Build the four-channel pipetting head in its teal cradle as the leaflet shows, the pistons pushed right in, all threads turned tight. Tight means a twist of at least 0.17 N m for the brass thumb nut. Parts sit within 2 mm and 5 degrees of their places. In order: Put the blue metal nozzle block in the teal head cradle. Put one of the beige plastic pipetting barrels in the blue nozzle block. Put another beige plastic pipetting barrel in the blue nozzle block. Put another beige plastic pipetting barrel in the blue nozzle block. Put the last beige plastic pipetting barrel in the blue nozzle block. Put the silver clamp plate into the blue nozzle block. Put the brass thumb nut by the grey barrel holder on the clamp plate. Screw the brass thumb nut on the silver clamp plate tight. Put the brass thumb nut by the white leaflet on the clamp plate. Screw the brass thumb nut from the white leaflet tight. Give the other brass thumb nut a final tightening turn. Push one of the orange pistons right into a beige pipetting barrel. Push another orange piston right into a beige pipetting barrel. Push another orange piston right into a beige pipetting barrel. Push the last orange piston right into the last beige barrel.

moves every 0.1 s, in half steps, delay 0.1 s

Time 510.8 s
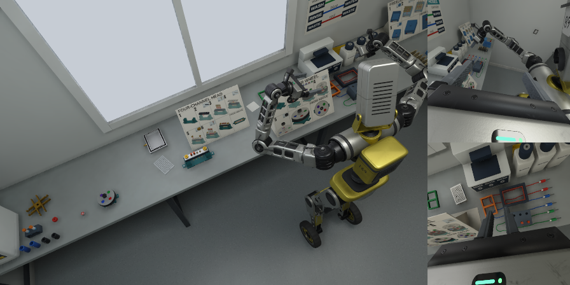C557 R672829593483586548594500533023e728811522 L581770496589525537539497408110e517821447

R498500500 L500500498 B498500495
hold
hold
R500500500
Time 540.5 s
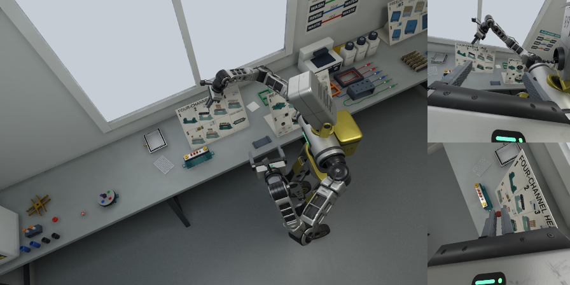C557 R444820514449585489478500598011e525810558 L516770407483525595598497518110e548821335

B511501543
B510501536
R502498500 B508500530
B506500523
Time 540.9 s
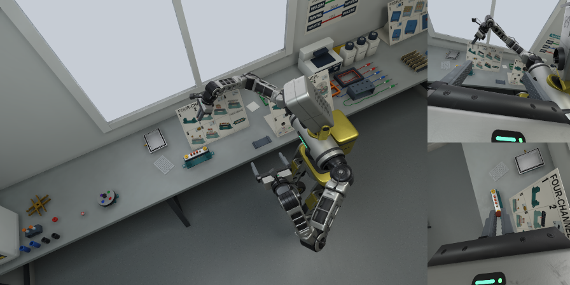C557 R433820493451585482466500594011e507810546 L517770396471525593595497530110e558821328

R501500504 B504500516
L500500502 B502500509
R500500502
hold
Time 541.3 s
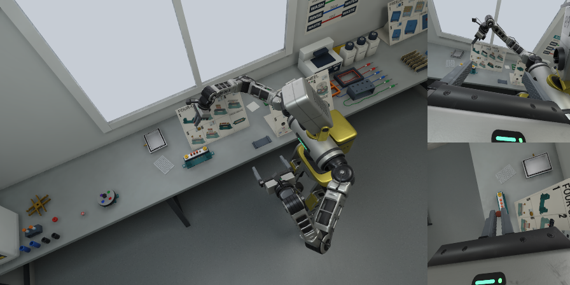C557 R429820487452585480462500593011e500810541 L518770393467525591594497534110e562821326

hold
hold
R500536498
R502574498
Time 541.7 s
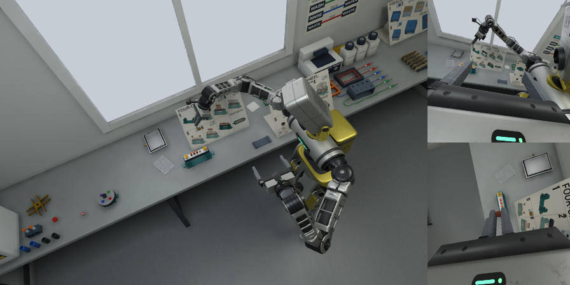C557 R429821487452585480462500593011e500810541 L518770393468525591594497534110e562821326

R502598498
R499604496
R499608496
R502608498
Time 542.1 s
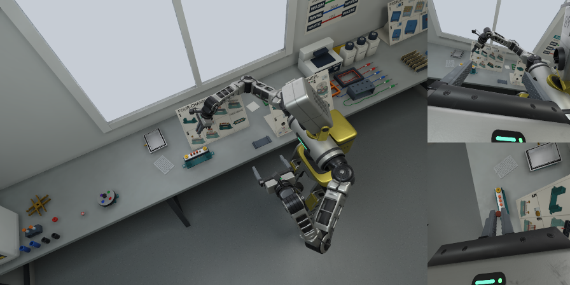C557 R429842486452585480462500593011e504815546 L518770393468525591594497534110e562821326

R502606500
R500600500
R500580500
R502556498
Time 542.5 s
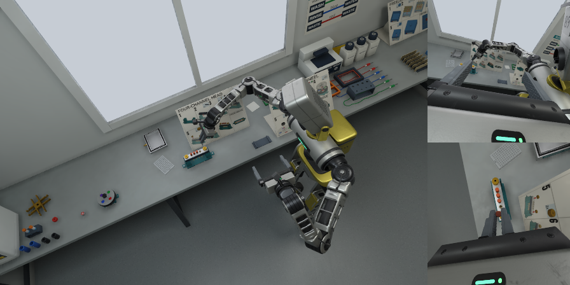C557 R430862486452585480462500593011e507820547 L518770393468525591594497534110e562821326

R500526500
R500508500
hold
hold
hold
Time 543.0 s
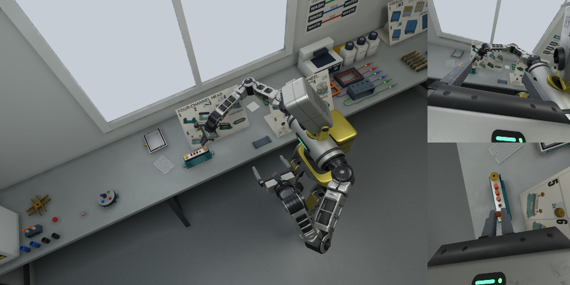C557 R430869486452585480462500593011e508821547 L518770393468525591594497534110e562821326

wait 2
R483504495
R467506488
R469508486
R476506491
